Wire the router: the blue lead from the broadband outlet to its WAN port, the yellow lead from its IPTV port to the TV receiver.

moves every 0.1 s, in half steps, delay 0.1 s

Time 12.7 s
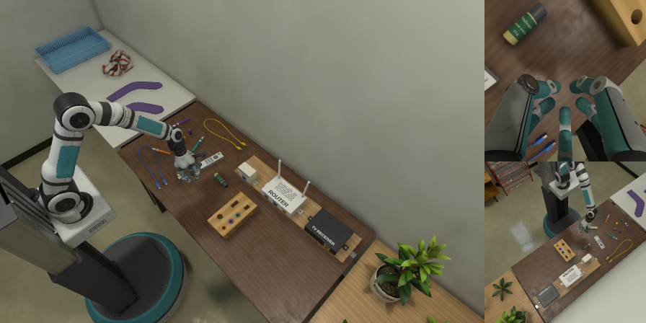C553 R426788452519595477416503446031t500477647i522493647m514519647r486519647l478493647e360652424

R465500518501536496500
R465500518502536494500
R465500518501536493500
R465502518499536494500
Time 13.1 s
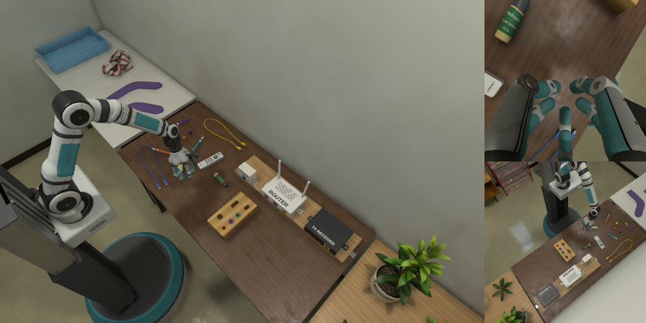C553 R419788456516595472405507470031t500477647i522493647m514519647r486519647l478493647e358653427

R465502518498536493500
R464502519499536492500
R462502518499536492500
R462502518498536490500
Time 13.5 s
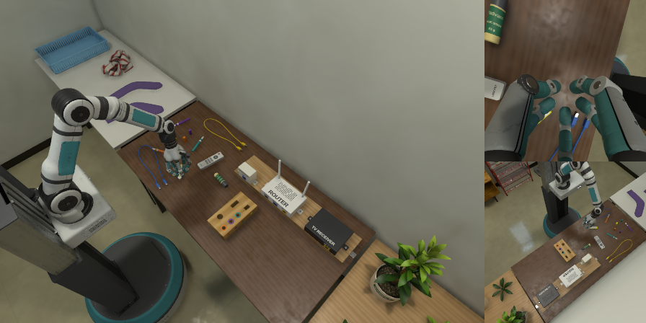C553 R411789460513594468401513496031t500477647i522493647m514519647r486519647l478493647e356654431

R460504521498536490500
R457504522498536490500
R457504522497534487500
R455506523496534486500
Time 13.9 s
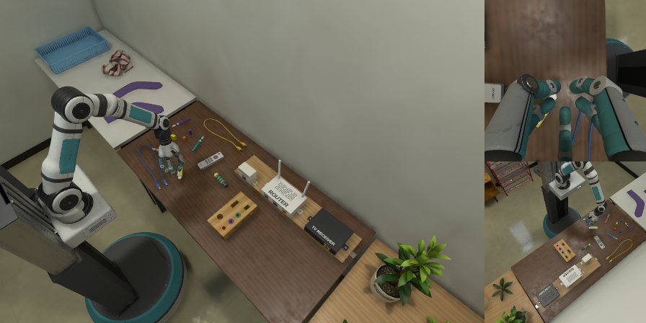C553 R402789465511592463405521523031t500477647i522493647m514519647r486519647l478493647e354655435

R451508525496534486500
R449512525496534486500
R445520527494532485500
R442530530491530485500
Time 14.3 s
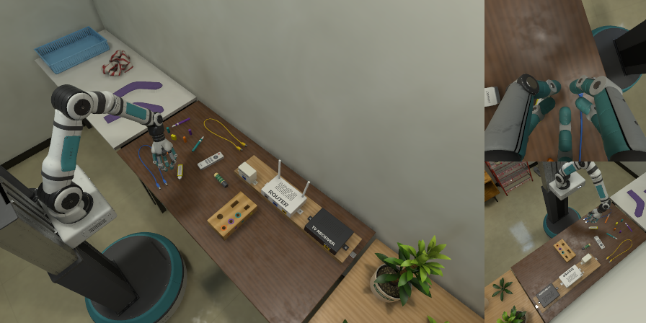C553 R392791470511590457416532545031t500477647i522493647m514519647r486519647l478493647e350657441

R449534528493526487500
R458534523493520489500
R476520511497510495500
R492506501500504497500
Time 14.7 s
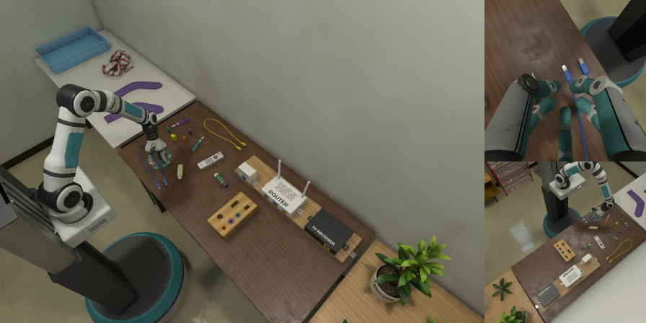C553 R381798476511585449430543557031t500477647i522493647m514519647r486519647l478493647e347664451

hold
hold
R510512488489500494500
R517526475480500486500
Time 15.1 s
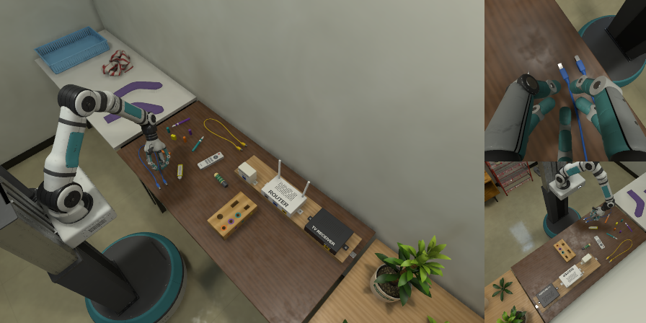C553 R380799477511585449431544558031t500477647i522493647m514519647r486519647l478493647e347665452

R520532470475498483500
R520530470475498483500
R520530470474500481500
R517530473475500483500
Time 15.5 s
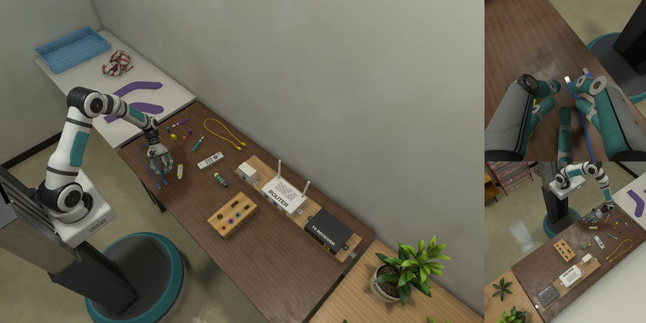C553 R384805471520574435437560549031t500477647i522493647m514519647r486519647l478493647e349674459

R509530482485500490500
R505526491
R502518494
R501512496
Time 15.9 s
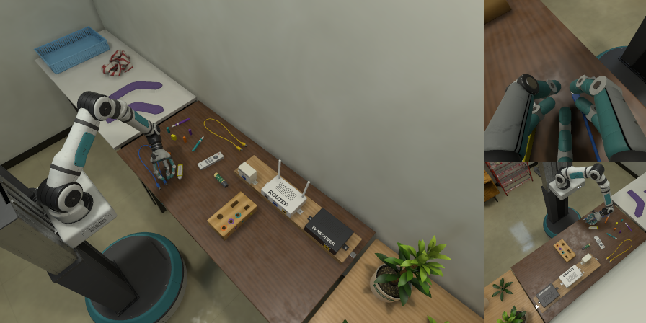C553 R387812467525564427442570541031t500477647i522493647m514519647r486519647l478493647e351684465

R497506495
R492502494m499504501
R490502490
R489502488m499506502
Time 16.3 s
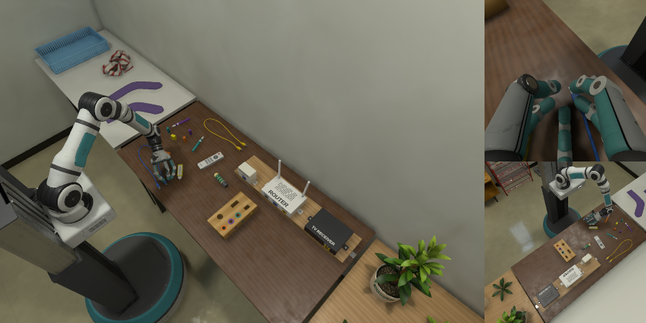C553 R386813467525564427442570542028t500477647i522493647m514515645r486517646l478493647e351684465

R489502488503498497500m499507502r500503501
R488502490506500492500m500508502
R488502490510500488500m500509503r500504501
R486502489511500483500m500510503
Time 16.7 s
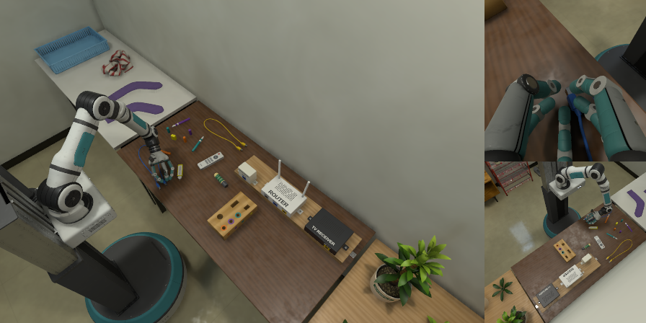C553 R384813465527565429444571543028t500477647i522493647m513515645r486517646l478493647e349683465

R485504490514500480500m499510503r500504501
R485504490516500480500m498506501
R486504489516500480500
R486504489514500480500t500502500i498500500m499500500r502501501l502501500
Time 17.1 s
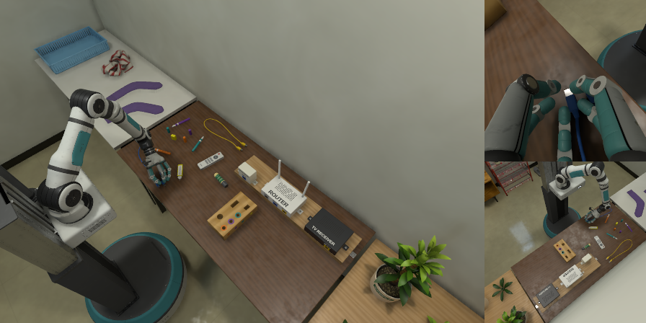C553 R382814464536567435454573550033t500477647i522493647m514523648r486518646l478493647e345679464

R490506490507500488500t500505500i495501500m501499500r504497500l505502500
R493506492i495502500m502499500r502500500
R496506492t500505500i495503500r502501499l505502500
R496504492t500505500i495503500l505502500
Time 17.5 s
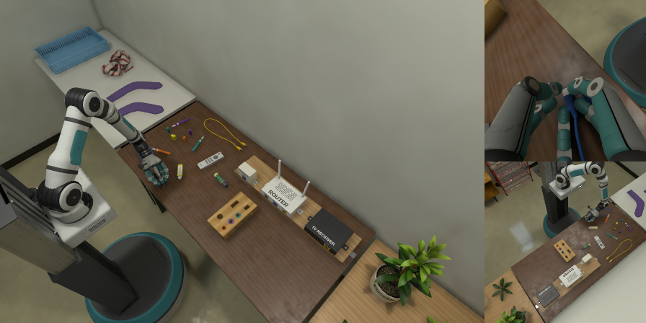C553 R380814463542567440461574555026t500481647i518493647m513517646r485517647l482494647e342678464

R496504492t500505500i495502500l505502500
R496504492t500505500i494502499l506502499
R496504492t500505500i494502499l506502499
R498504490t500505500i495502500l505501500
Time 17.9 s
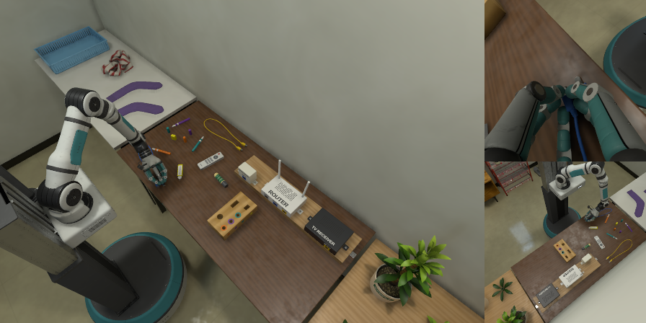C553 R379815463542568440461574555021t500487647i512496647m512515645r484516646l487496647e342678464

R498502490t500505500i495501500l505501500
R498498490t500497499i501499500m496496501r508495500l497498499
R498488493t500496499i504497499m495495502r510494500
R499476494m494495501r510493499
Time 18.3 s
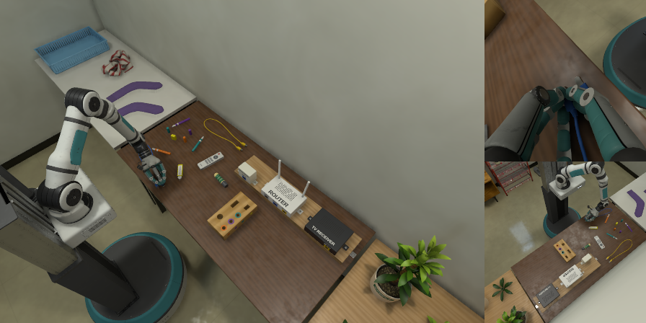C553 R379815462542568440460574555019t500489648i510498648m512515646r485516647l490498647e342677464

R500462497m493496499r510494498l498499500
R500454497m491497498r510495497
R500456497m491497497r510496496
R500464497m490497496r511497495
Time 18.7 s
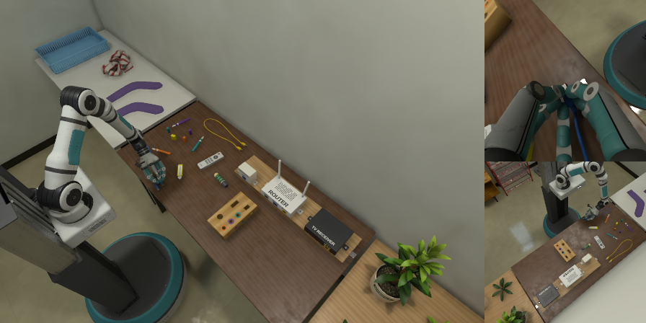C553 R379808462542567439460574554017t500486647i514495647m514512649r488511649l486496646e340672461

R500478497m489497496
Rm488497495r512498495
Rm488497495r512498495
Rm487497495r513499495
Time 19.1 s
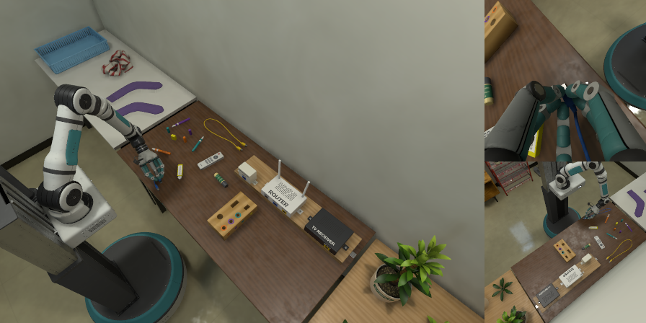C553 R379803462542567439460574554016t500486647i514495647m514511649r488510648l486496646e340669458

Rm487497494r513499494
R501498498m486497494r514499494
R500476503504496501500m485498493
R498444509506490502500r515499494
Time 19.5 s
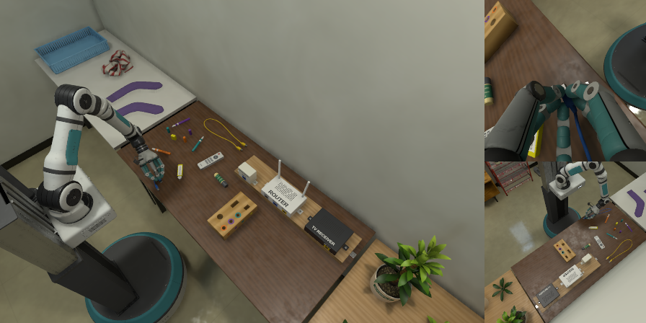C553 R379803462542567439461574554016t500486647i514495647m514511648r488511647l486496646e340669458

R497414513508484506500m484498493
R497398516509480508500m483498493r516499494
R498392519509476508500
R498390519507472508500m482498493r517500494
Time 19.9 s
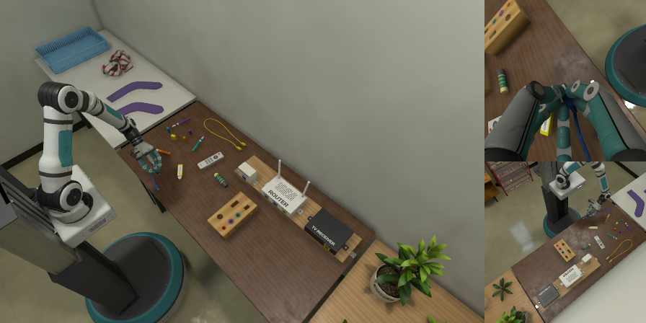C553 R379787466546572448452569554016t500486647i514495647m513511647r488511647l486496646e335655446

R499390517505470507500m481498493r518500494
R500388518505470507500m480498493
R503390515503470505500r519499494
R504390514503470505500m479498493
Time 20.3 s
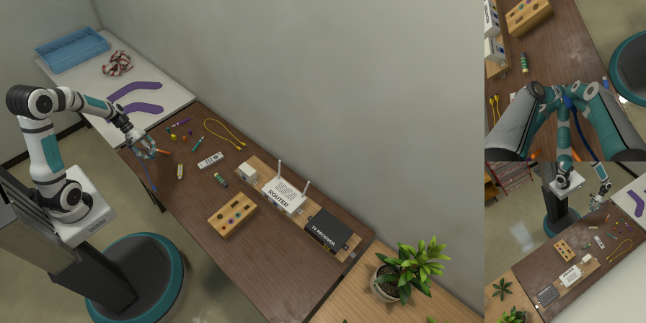C553 R379764470552577462437564545016t500486647i514495647m513511647r488512647l486496646e328643424

R507404511502474504500m478497492r520499493
R508424506502480501500m477497491r521498492
R507456503500488500500m477496490r522498492
R503482500m476496490
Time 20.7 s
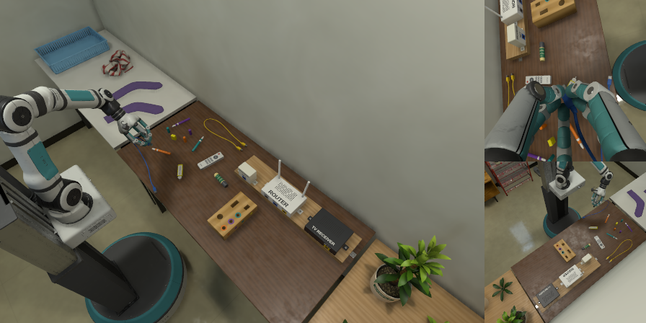C553 R380743474555579474428561533017t500486647i514495647m512513648r488513648l486496646e324638407

Rm476495489r523497491
Rm475495489r524497490
Rm475495488
Rm474495488r525496489
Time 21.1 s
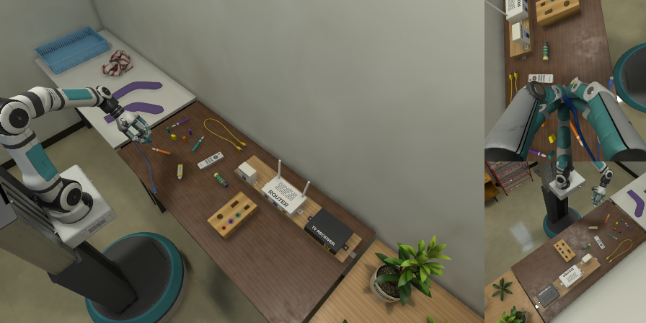C553 R380741474556579475427561531018t500486647i514495647m512513648r488513648l486496646e323637406

Rm474494487
R503498497m473494487r526496488
Rr527496488
Rm472494486
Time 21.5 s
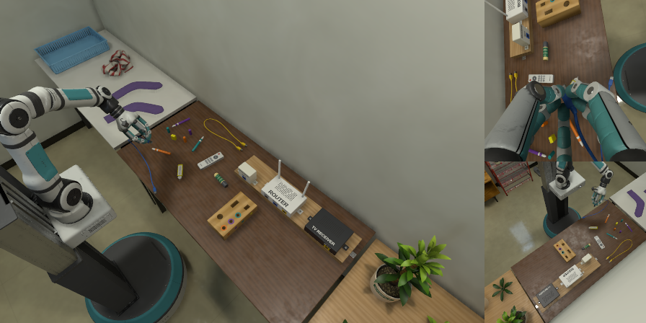C553 R380741474556579475427561531017t500486647i514495647m512513648r488513648l486496646e323637406

R500500497r528496487
Rm471493485r528495487
R503494497500498500500r529495486
R507470498500492500500m470493484
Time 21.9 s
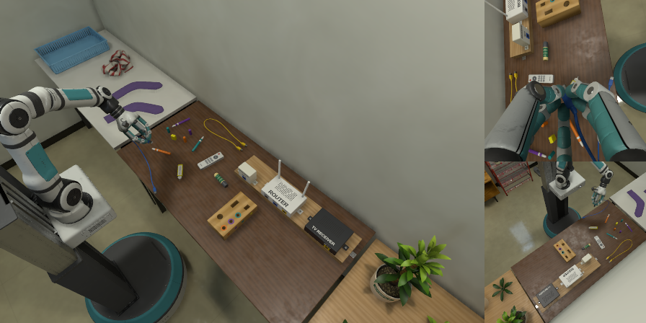C553 R380741474556579475427561531017t500486647i514495647m512513648r488513648l486496646e323638406

R514444499500488500500r530495485
R524418496501484498500m469493483
R536406491501484498500r531494485
R549404483501488498500m468492482r531494484
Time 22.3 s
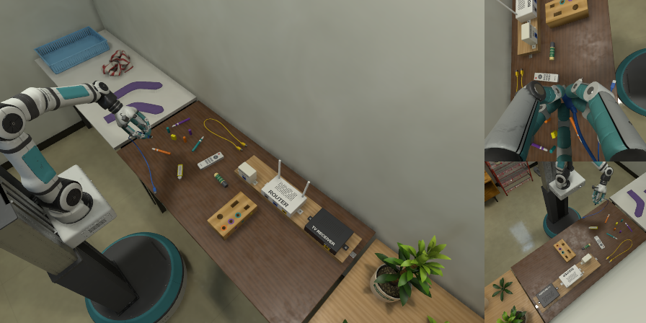C553 R383731474558579480425562525017t500486647i514495647m512513648r488513648l486496646e322637398

R560408477500494497500r532494484
R568418467498500496500
R572426458498506496500m467492481r533494483
R574434450498510496500
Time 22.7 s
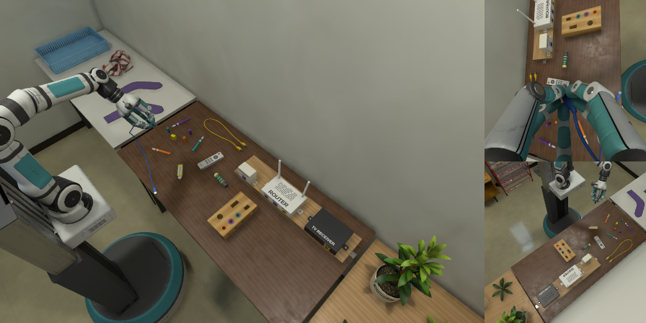C553 R395712470560578483425563521017t500486647i514495647m512513648r488512648l486496646e319637390

R575436445498510496500m466492480r533494482
R577440444498510496500r534494482
R576444441498510496500m465491480
R577448437498510496500m465491479r535494481
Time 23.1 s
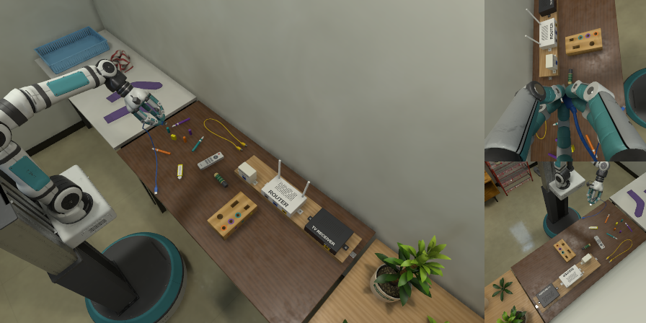C553 R412698459560577478428564526016t500486647i514495647m512512647r488512647l486496646e317637389

R576448435499508494500
R574450434498508493500m464491479
R575450432498506493500m464491478r536494480
R575452432498504493500m463491478r537493480
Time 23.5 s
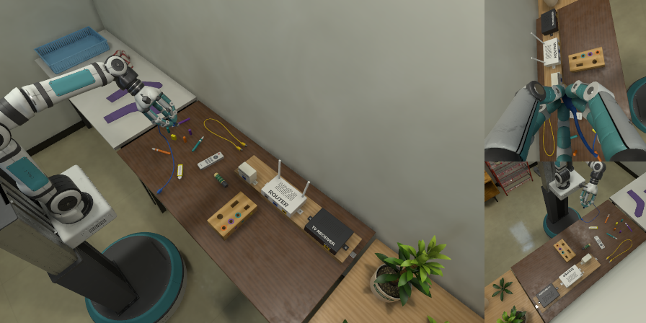C553 R428687445561575473432567530016t500486647i514495647m512512647r488512647l486496646e317637390

R575454430496504492500r537493479
R574456431496504492500m462491477
R572454430495502491500r538494479
R572454430495500491500
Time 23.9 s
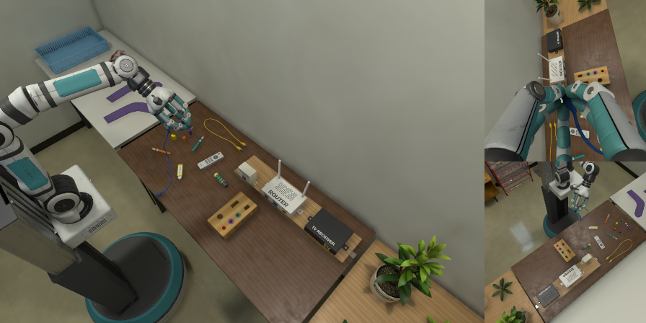C553 R444677430563571470436570530016t500486647i514495647m512512647r488511647l486496646e320636393

R571452429494500488500m461492476r538494478
R569452427494500488500r538494478
R568452426493498487500m461492476
R566452425494498485500r538494478
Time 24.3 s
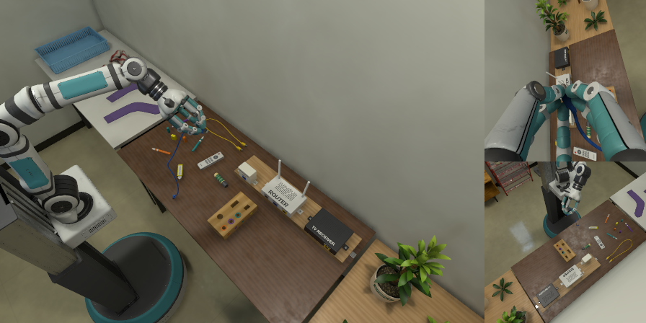C553 R460667415568565467441576528015t500486647i514495647m512511647r488511647l486496646e325637395

R565452426494498485500m461491476r538493478
R563450425493498484500
R562450424493498484500
R560448423491500482500m461492475
